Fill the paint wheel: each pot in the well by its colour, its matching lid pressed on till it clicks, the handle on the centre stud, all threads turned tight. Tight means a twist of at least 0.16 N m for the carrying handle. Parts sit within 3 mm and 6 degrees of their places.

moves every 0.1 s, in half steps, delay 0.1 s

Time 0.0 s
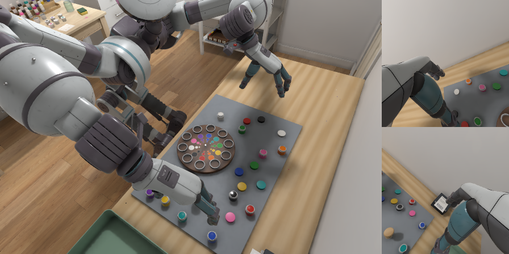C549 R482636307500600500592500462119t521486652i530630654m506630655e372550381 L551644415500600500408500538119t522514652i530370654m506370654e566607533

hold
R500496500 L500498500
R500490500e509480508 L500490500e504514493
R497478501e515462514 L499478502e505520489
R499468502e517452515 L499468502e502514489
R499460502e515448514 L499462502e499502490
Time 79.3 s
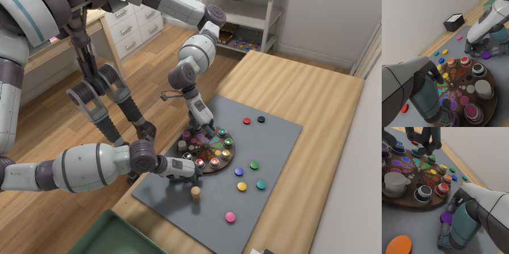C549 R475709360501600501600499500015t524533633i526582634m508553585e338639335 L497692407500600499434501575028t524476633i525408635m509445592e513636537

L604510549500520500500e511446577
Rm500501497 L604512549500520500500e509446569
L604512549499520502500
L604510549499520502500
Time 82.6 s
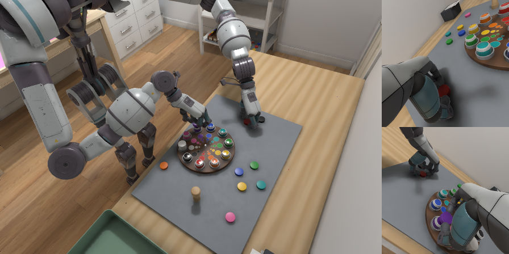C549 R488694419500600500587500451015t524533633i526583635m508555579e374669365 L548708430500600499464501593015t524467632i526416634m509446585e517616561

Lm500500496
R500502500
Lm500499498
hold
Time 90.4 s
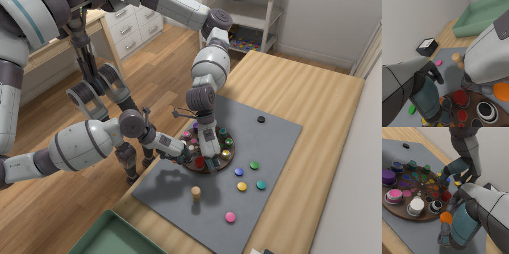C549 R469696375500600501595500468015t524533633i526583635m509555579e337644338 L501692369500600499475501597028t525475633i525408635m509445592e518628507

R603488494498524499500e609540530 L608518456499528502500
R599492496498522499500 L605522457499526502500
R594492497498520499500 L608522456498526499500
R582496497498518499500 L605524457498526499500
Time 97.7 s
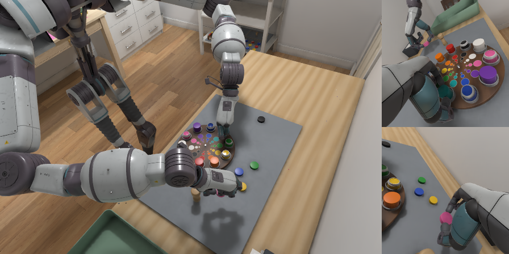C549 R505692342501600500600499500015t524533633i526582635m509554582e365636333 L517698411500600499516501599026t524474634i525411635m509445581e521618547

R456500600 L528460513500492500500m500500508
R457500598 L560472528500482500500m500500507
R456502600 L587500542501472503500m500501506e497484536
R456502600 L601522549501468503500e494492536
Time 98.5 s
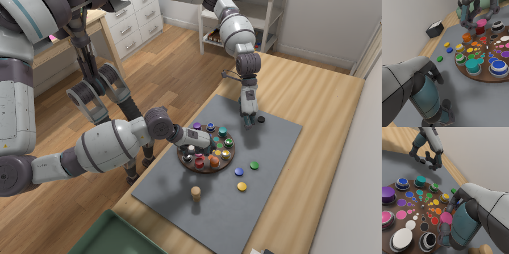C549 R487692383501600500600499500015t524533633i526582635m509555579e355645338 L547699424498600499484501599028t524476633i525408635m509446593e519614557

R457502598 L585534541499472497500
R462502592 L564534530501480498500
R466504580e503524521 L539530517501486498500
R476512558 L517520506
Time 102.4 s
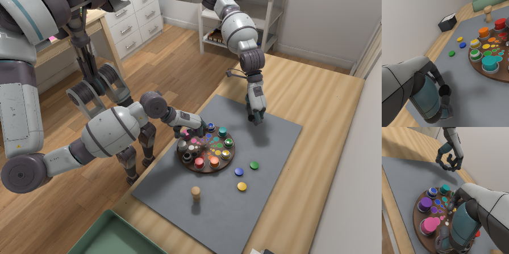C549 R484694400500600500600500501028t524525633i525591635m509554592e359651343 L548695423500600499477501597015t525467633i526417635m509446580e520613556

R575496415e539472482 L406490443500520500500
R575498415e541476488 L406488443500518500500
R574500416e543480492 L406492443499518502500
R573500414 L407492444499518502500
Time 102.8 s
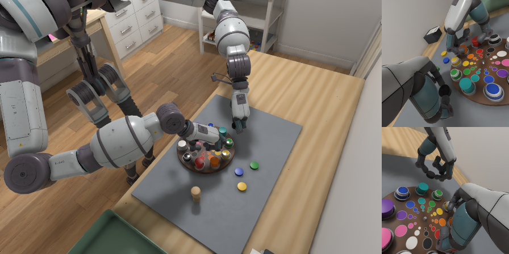C549 R500694382500600500600500501028t524525633i525591635m509554593e367646340 L529693411500600499491501600016t525467633i526417635m509444579e521616549

R573498414 L407492444502518501500e506512445
R574500416 L406490443502518501500e507510440
R574506416 L407488442500518500500e504512437
R570522419 L406494443500520500500e500516436
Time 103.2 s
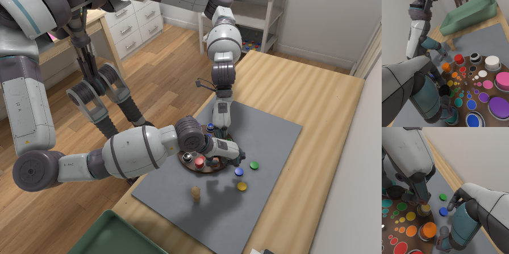C549 R517693362500600501600500500028t524525633i525591635m509554593e381641339 L507690398500600500505500600016t525467633i526417635m509444579e522620534

R559542433 L406492443499520502500e500516432
R542558451 L408492443499518502500e499514431
R520566475 L414500449500516500500
R508550491 L425504453500514500500
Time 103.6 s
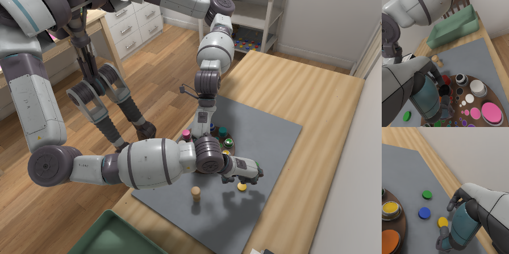C549 R528703349500600501600500500028t524525633i525591635m509554593e389641343 L487689386500600500519501598016t525467633i526417635m509444579e521623520

R499530502 L450520471500510500500
L472532487
R500500500 L492524497
hold
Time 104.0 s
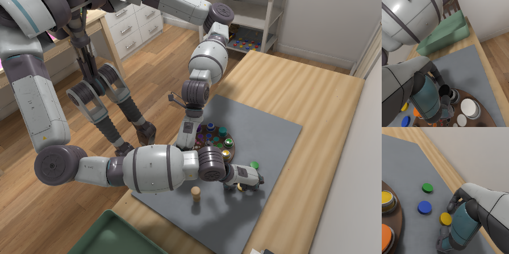C549 R528708348500600500600500500028t524525633i525591635m509554593e389643344 L478693381500600500524500597016t525467633i526417635m509444579e520626514

hold
hold
R500506500t500502500i500498500 L500508500
R500510500t500505500i500495500 L501516498500502500500
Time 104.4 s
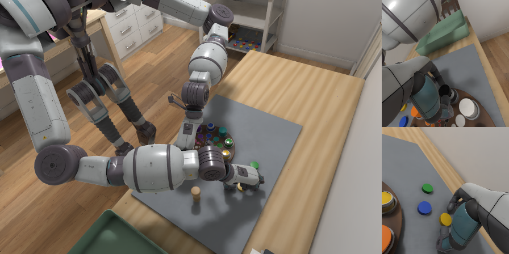C549 R529708348500600500600500500028t524525633i525591635m509554593e389643344 L478694381500600500524500597016t525467633i526417635m509444579e519627514

R500510500 L500518500
R500506500t500504500i501495500 L501514498500500500500
Rt500503500i501495500 L500514500
Ri501495500 L500516500
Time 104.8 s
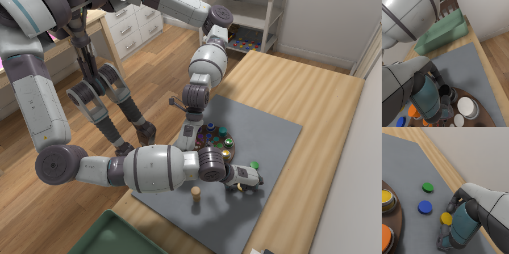C549 R529709348501600500600499500020t524529633i525587635m509554593e390643344 L478697381500600500525500597016t525467633i526417635m509444579e519628514

Rt500502500i500495500
Rt500501500i500499500 L500504500
Rt500500499i500499500m500500499
Rt500502499i500497499m500500496
Lt500498500i501503500
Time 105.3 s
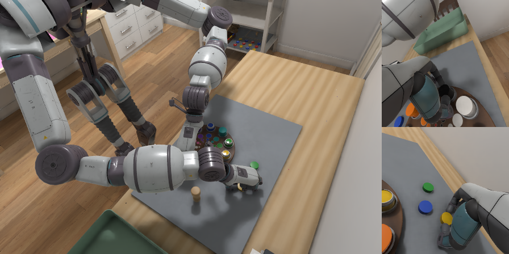C549 R529709349501600500600499500017t524531633i526583635m509554593e389644344 L478699381500600499525501597016t525466632i526417635m509444579e518629514

Rt500503499i500496499m500500496 L500500500t500499500i500501500
Rt500503499i501495499m500500496 L500498500t500501500i500499500
Rm500500496
Rm500500496 Lt500501500
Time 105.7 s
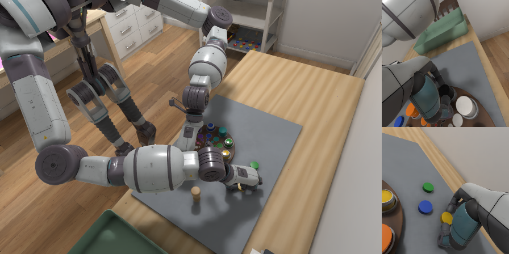C549 R529709349501600500600499500015t524533633i526582635m509554586e389644344 L478698381500600500525500597017t525467633i526416635m509444579e518629514

Rm500500496 Lt500502500i500499500
Rm500500496 Lt500504501i499497500
Lt500508500i499492499m500501504
Rm500501497 L502496501t500506500i499494500m500502508
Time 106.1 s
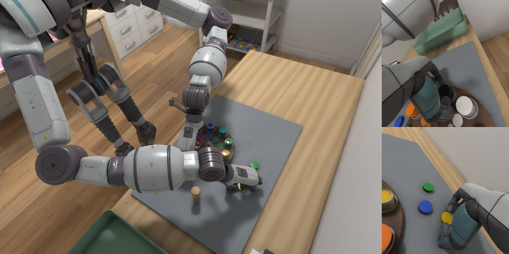C549 R529709348501600500600499500015t524533633i526582635m509554582e389644344 L478698381500600500525500597020t525470633i525415635m509444579e518629514

L506476506m500502509
L515456517500498500500m500501508
L537452539500496500500m500500506e518462547
R500498500 L557462564500496500500e518458573
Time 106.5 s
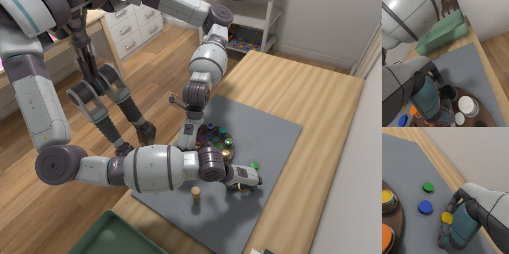C549 R529709348501600500600499500015t524533633i526582635m509555579e389644344 L480694382500600500524500597028t525475633i525409635m509446589e519627516

R497478505 L569474578500496500500e515460589
R494456517 L570484584499494502500e507466594
R486442545 L572488585501494503500m500500501
R474446576 L572490585502494501500
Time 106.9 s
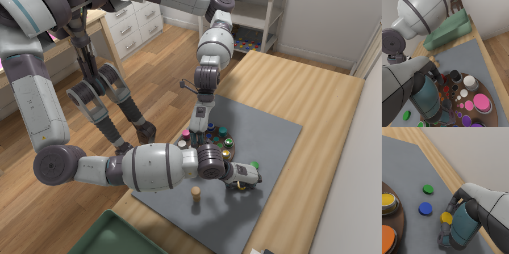C549 R528705350501600500600499500015t524533633i526582635m509555579e388642343 L493688397500600499521501598028t525475633i525409635m509446592e522619533

R465458594 L573492583502494501500
R463466597 L573492583502494501500
R465474594 L573490583500494500500e490464581
R470482585 L573492583500494500500e487462577
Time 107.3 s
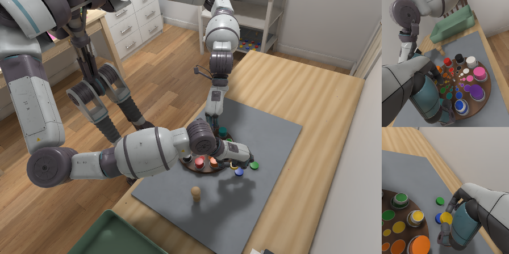C549 R522696367501600500600499500015t524533633i526582635m509555579e384644343 L508685414500600499517501599028t525475633i525409635m509446593e521613552

R478498562 L573490583
R487508539 L573490583502496501500
R493510519 L573492583502494501500
R499506506 L571492582502494501500
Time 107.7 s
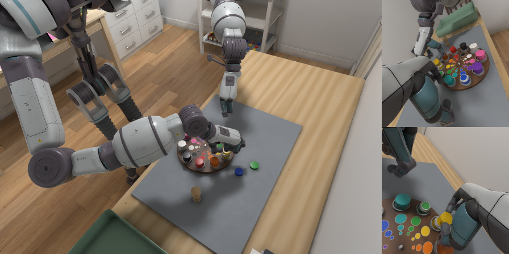C549 R517694381501600500600499500015t524533633i526582635m509555579e382647345 L525683434500600499513501599028t525475633i525409635m509446593e517604571

L567492577500494500500
L561494571500494500500e482472548
Re501494494 L548494556
L535494538
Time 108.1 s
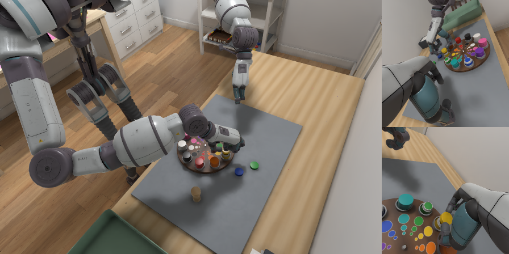C549 R517695382500600500600500500015t524533633i526582635m509555579e382647344 L538681449499600498508502600028t525475633i525409635m509446593e513599581

L518498521502498501500
hold
hold
hold
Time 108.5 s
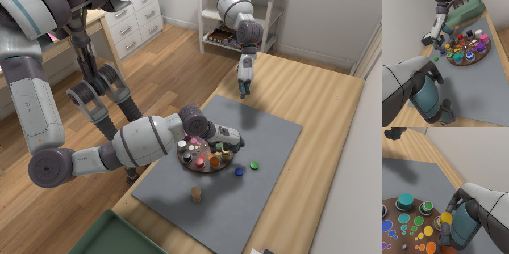C549 R517695382500600500600500500015t524533633i526582635m509555579e382647344 L542681453499600499507501600028t525475633i525409635m509446593e512599583

hold
R500508500
R500514500
R498518499
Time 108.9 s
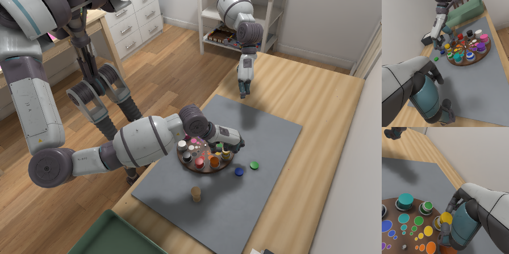C549 R517696382500600500600500500015t524533633i526582635m509555579e382647344 L542681453499600499507501600028t525475633i525409635m509446593e512599583

R500516500
R500516500
R499514502
R500510500
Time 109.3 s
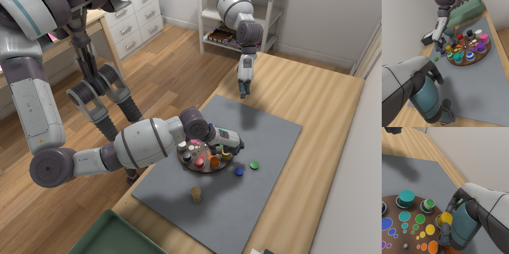C549 R517699381500600500600500500015t524533633i526582635m509555579e382648345 L542681453499600499507501600028t525475633i525409635m509446593e512599583

hold
hold
hold
R498500499t500501500i500497499
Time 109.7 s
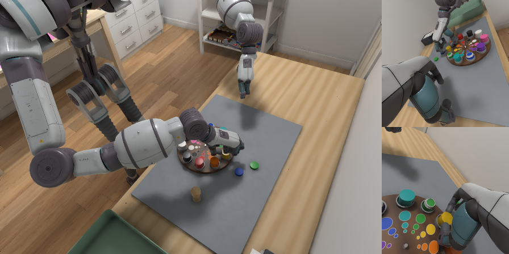C549 R517699382500600500600500500015t524533633i526582635m509555579e382648345 L542681453499600499507501600028t525475633i525409635m509446593e512599583

R498498499t500500501i500499500
Rt500499500i500501500
hold
Rt500499499i500501500
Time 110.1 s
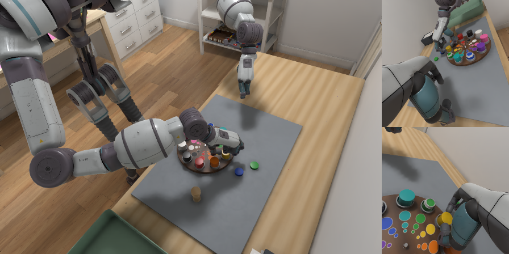C549 R516699381500600500600500500017t524532633i526583635m509555579e382648345 L542681453499600499507501600028t525475633i525409635m509446593e512599583

Rt500498500i500501500
Rt500494500i499505500m500500501
R502496501t500492501i499509500m500499506
R508478498t500495500i499506500m500498509
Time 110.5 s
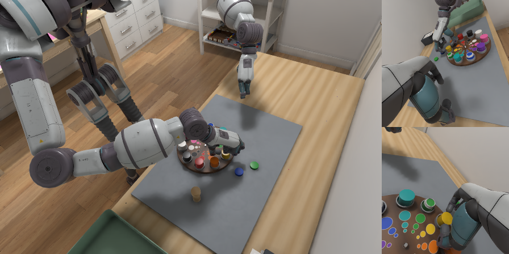C549 R516699381500600500600500500025t524526633i525589635m509555581e382648345 L542681453499600499507501600028t525475633i525409635m509446593e512599583

R519460493500504500500m500499509
R549468481500508500500m500500507
R577492471500512500500 L500502500
R595516465500514500500m500501503
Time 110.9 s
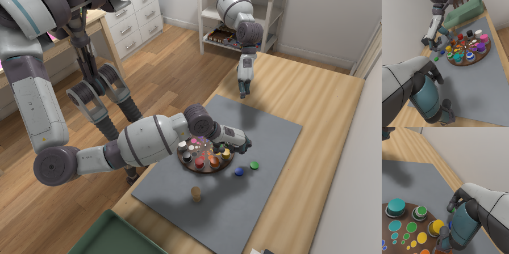C549 R523693379500600500600500497028t524524633i525592635m509554591e386647345 L541681453499600499507501600028t525475633i525409635m509446593e512598583

R595532465498516499500e577496536
R580544470498516499500
R560552476498512499500
R534554488498508499500
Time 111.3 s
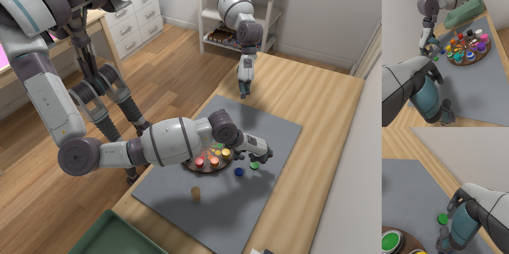C549 R541700372499600501599501486028t524524633i525592635m509554593e401646352 L542681453499600499507501600028t525475633i525409635m509446593e512599583

R513546494
R501528498
R500512500
hold
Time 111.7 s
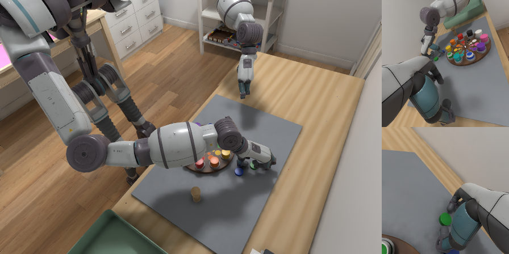C549 R544708370500600500599500483028t524524633i525592635m509555593e405648357 L542681453499600499507501600028t525475633i525409635m509446593e512599583

hold
R500500500
hold
R500502500t500504500i500496500
R500506500t500505500i501495500
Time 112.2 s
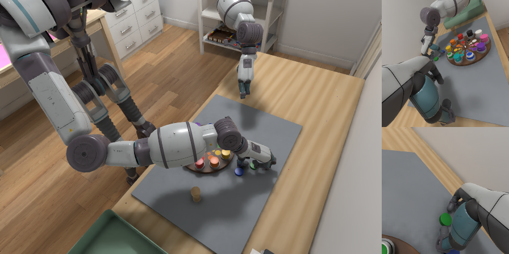C549 R544708371500600500599500483028t524525633i525591635m509555593e405648357 L542681453499600499507501600028t525475633i525409635m509446593e512599583

R500510500i501495500
R500508500t500503500i501495500
Rt500503500i501495500
Ri500495500
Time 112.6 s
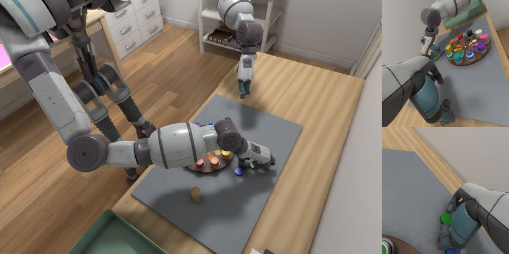C549 R544709370500600500599500483019t524530633i526584635m509555593e405649357 L542681453499600499507501600028t525475633i525409635m509446593e512599583

Rt500503500i500495500
Rt500498500i499500500
Rt500500499i500498499m500500499
Rt500502499i501497499m500499496
hold
R497488501t500503499i501496499m500500496
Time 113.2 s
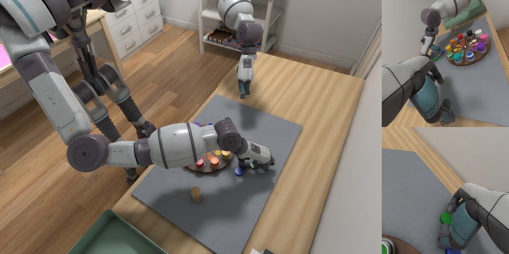C549 R544709371500600500599500483017t524531633i526582634m509554591e405649357 L542681453499600499507501600028t525475633i525409635m509446593e512599583

R495464504500498500500t500503499i500495499m500500496
R484440518500494500500m500500496
R464432539500490500500m500500496e476486471
R443444561500488500500m500500496e463494472
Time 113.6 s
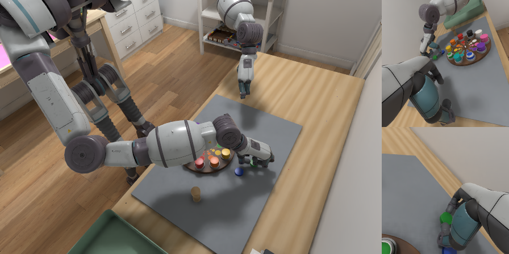C549 R543703372500600500599499485015t525533633i526582635m509554586e404647355 L542681453499600499507501600028t525475633i525409635m509446593e512599583

R432462575500486500500e457504478
R431476577501486503500m500500496
R433486574501486503500
R446496560502488501500
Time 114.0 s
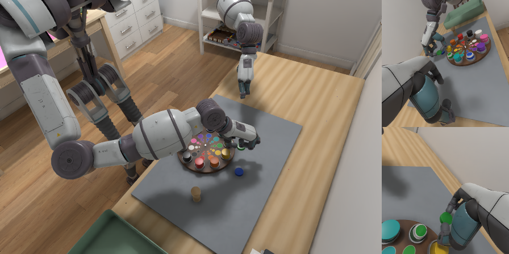C549 R530694386501600499600499494015t525533633i526582635m509554581e395648351 L542681453499600499507501600028t525475633i525409635m509446593e512599583

R462510542502492501500m500502499
R479516522
R492508509
hold
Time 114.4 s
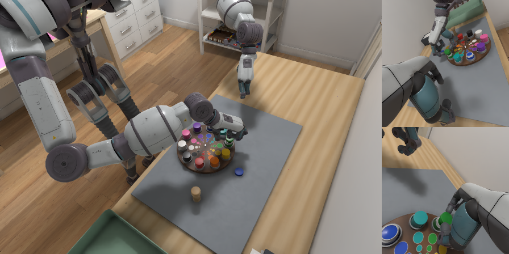C549 R521695396501600500600499500015t525533633i526582635m509556579e390651351 L542681453499600499507501600028t525475633i525409635m509446593e512599583

hold
hold
R500508500
R500516500
R500520500
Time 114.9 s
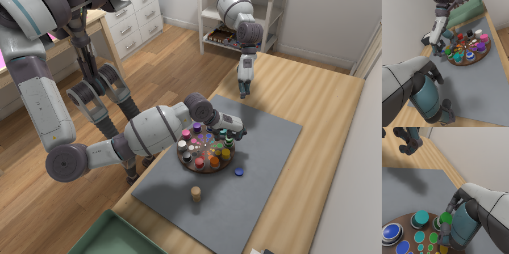C549 R521696396500600500600500500016t525533633i526582635m509556579e390651351 L542681453499600499507501600028t525475633i525409635m509446593e512599583

R500516500
R500514500
R500514500
R500510500
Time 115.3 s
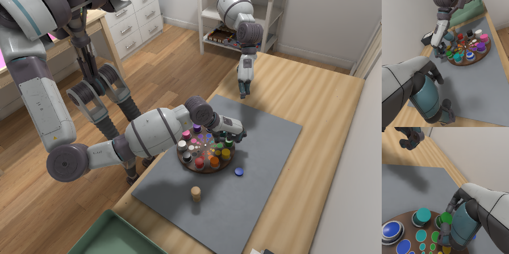C549 R521699396500600500600500500016t525533633i526582635m509556579e389652352 L542681453499600499507501600028t525475633i525409635m509446593e512599583

hold
hold
R500500500t500501500i500497500
R500498500t500500501i500499500
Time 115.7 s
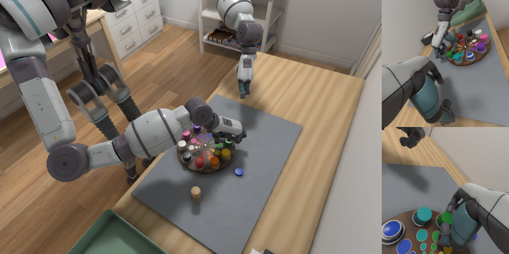C549 R521700396500600500600500500015t525533633i526582635m509556579e389652352 L542681453499600499507501600028t525475633i525409635m509446593e512599583

Rt500499500i500501500
hold
Rt500499499i500501499
Rt500498500i500501500
Rt500494500i499505500m500500501
R501496498t500491501i499508500m500499506
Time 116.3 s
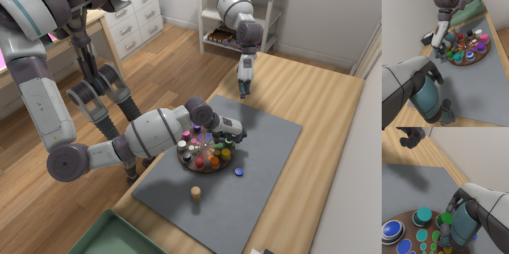C549 R521699396500600500600500500019t524531633i525584635m509556579e389652352 L542681453499600499507501600028t525475633i525409635m509446593e512599583

R504482486500498500500t500495500m500498509
R508468468500496500500i500503500m500498509
R514472436500496500500m500500507e503462469
R520486408500494500500m500500505e500460467
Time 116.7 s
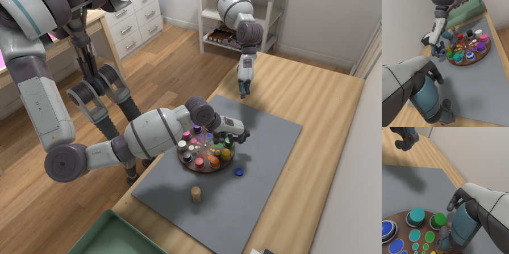C549 R523695390500600500600500502028t524524633i525592635m509554590e390648348 L542681453499600499507501600028t525475633i525409635m509446593e512599583

R524500390500492500500
R524516394502492501500
R518542415500494500500
R514560440500496500500
